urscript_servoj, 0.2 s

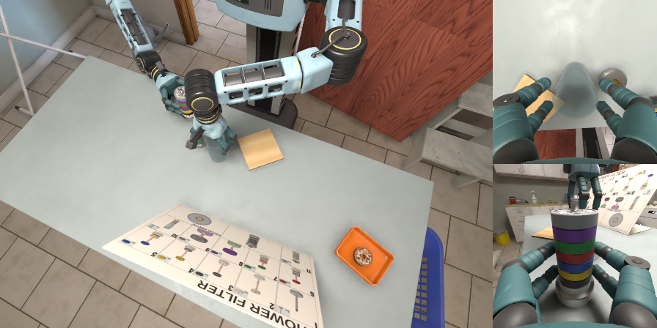R joints 57 71 -100 114 35 29 111, 435 -99 60, 42 90 -7, 91 -42 1, 43, tips 19 -29 130, 19 30 131, -19 30 131, -19 -29 130. L joints 94 20 -95 76 -86 88 -39, 535 67 98, 0 0 -100, -9 -100 0, 63, tips 19 40 131, 19 -39 131, -19 -40 131, -19 40 131. Torso joints 643. Base. Camera 794 294 725, -34 -17 -93, -41 91 -1
servoj([1.0034, 1.2336, -1.7392, 1.9942, 0.6094, 0.5083, 1.9389]) # right
rq_move(157) # right
set_thumb([0.019, -0.029, 0.130]) # right
set_index([0.019, 0.030, 0.131]) # right
set_middle([-0.019, 0.030, 0.131]) # right
set_ring([-0.019, -0.029, 0.130]) # right
servoj([1.6453, 0.3446, -1.6532, 1.3216, -1.4945, 1.5310, -0.6838]) # left
rq_move(112) # left
set_thumb([0.019, 0.040, 0.131]) # left
set_index([0.019, -0.039, 0.131]) # left
set_middle([-0.019, -0.040, 0.131]) # left
set_ring([-0.019, 0.040, 0.131]) # left
set_torso([0.643])
set_base([0.000, 0.000, 0.0000])

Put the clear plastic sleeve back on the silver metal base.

servoj([0.9970, 1.2349, -1.7316, 1.9958, 0.6044, 0.5040, 1.9429]) # right
rq_move(191) # right
set_thumb([0.019, -0.020, 0.129]) # right
set_index([0.019, 0.014, 0.127]) # right
set_middle([-0.019, 0.015, 0.128]) # right
set_ring([-0.019, -0.015, 0.128]) # right
rq_move(111) # left
set_index([0.019, -0.040, 0.131]) # left
